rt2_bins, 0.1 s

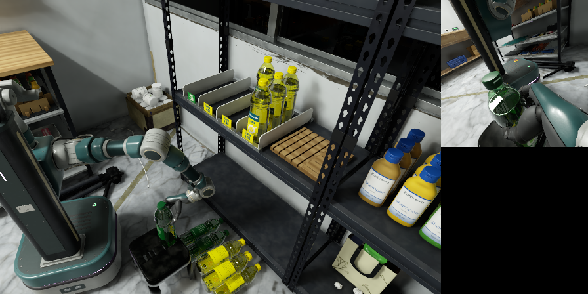R -141 -451 357, -58 57 -58, 71 71 -1, 61, tips 15 12 125, 21 88 126, 3 88 125, -13 84 122, -28 85 109. Base. Camera -889 -469 1360, 74 -22 -64, -27 -96 1

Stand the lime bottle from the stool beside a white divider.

0 129 128 140 128 128 130 135 128 128 129 128 128 128 128 128 128 129 126 127 128 128 128 128 128 128
